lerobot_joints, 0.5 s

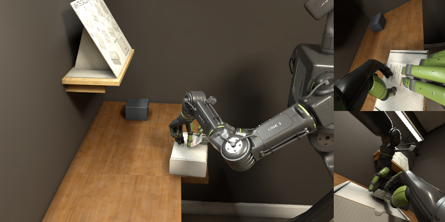R joints -4 12 -52 109 -90 -55 92, 428 -30 911, 87 2 -50, 49 -10 86, 10, tips 15 34 124, 24 58 126, 7 60 125, -10 42 56, -22 42 51. L joints 54 16 -61 90 47 -79 16, 491 -3 889, -14 13 -98, -71 67 19, 33, tips 15 -23 124, 23 -70 125, 7 -71 125, -10 -40 66, -21 -39 59. Torso joints 458. Base. Camera 367 1228 1593, 15 -90 -42, -98 -17 3
{"right_j1.pos": -4.2, "right_j2.pos": 12.4, "right_j3.pos": -51.7, "right_j4.pos": 108.9, "right_j5.pos": -89.8, "right_j6.pos": -55.4, "right_j7.pos": 92.3, "right_grip.pos": 11, "right_thumb_x.pos": 15.4, "right_thumb_y.pos": 34.0, "right_thumb_z.pos": 124.0, "right_index_x.pos": 24.0, "right_index_y.pos": 58.4, "right_index_z.pos": 125.8, "right_middle_x.pos": 6.6, "right_middle_y.pos": 60.2, "right_middle_z.pos": 124.6, "right_ring_x.pos": -10.2, "right_ring_y.pos": 42.4, "right_ring_z.pos": 56.4, "right_little_x.pos": -22.1, "right_little_y.pos": 41.9, "right_little_z.pos": 50.8, "left_j1.pos": 54.0, "left_j2.pos": 16.4, "left_j3.pos": -61.2, "left_j4.pos": 89.6, "left_j5.pos": 47.2, "left_j6.pos": -79.1, "left_j7.pos": 16.4, "left_grip.pos": 34, "left_thumb_x.pos": 15.1, "left_thumb_y.pos": -22.6, "left_thumb_z.pos": 124.3, "left_index_x.pos": 23.3, "left_index_y.pos": -70.2, "left_index_z.pos": 125.4, "left_middle_x.pos": 6.5, "left_middle_y.pos": -70.8, "left_middle_z.pos": 125.3, "left_ring_x.pos": -9.6, "left_ring_y.pos": -39.9, "left_ring_z.pos": 66.4, "left_little_x.pos": -21.4, "left_little_y.pos": -38.9, "left_little_z.pos": 59.3, "t1.pos": 458.4, "forward.pos": 0.0, "left.pos": 0.0, "turn_left.pos": 0.0}

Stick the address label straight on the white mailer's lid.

{"right_j1.pos": -2.4, "right_j2.pos": 11.8, "right_j3.pos": -50.9, "right_j4.pos": 106.1, "right_j5.pos": -89.3, "right_j6.pos": -54.6, "right_j7.pos": 93.8, "right_grip.pos": 34, "right_thumb_x.pos": 15.3, "right_thumb_y.pos": 19.9, "right_thumb_z.pos": 124.6, "right_index_x.pos": 24.0, "right_index_y.pos": 66.4, "right_index_z.pos": 125.8, "right_middle_x.pos": 6.6, "right_middle_y.pos": 66.5, "right_middle_z.pos": 125.4, "right_ring_x.pos": -10.1, "right_ring_y.pos": 40.0, "right_ring_z.pos": 65.4, "right_little_x.pos": -21.4, "right_little_y.pos": 39.1, "right_little_z.pos": 59.0, "left_j1.pos": 53.9, "left_j2.pos": 16.4, "left_j3.pos": -61.4, "left_j4.pos": 89.1, "left_j5.pos": 47.3, "left_j6.pos": -79.1, "left_j7.pos": 16.2, "left_grip.pos": 39, "left_thumb_x.pos": 15.1, "left_thumb_y.pos": -22.6, "left_thumb_z.pos": 124.3, "left_index_x.pos": 24.3, "left_index_y.pos": -76.1, "left_index_z.pos": 126.3, "left_middle_x.pos": 7.0, "left_middle_y.pos": -73.7, "left_middle_z.pos": 126.2, "left_ring_x.pos": -9.6, "left_ring_y.pos": -39.8, "left_ring_z.pos": 66.4, "left_little_x.pos": -21.2, "left_little_y.pos": -38.8, "left_little_z.pos": 59.3, "t1.pos": 458.2, "forward.pos": 0.0, "left.pos": 0.0, "turn_left.pos": 0.0}
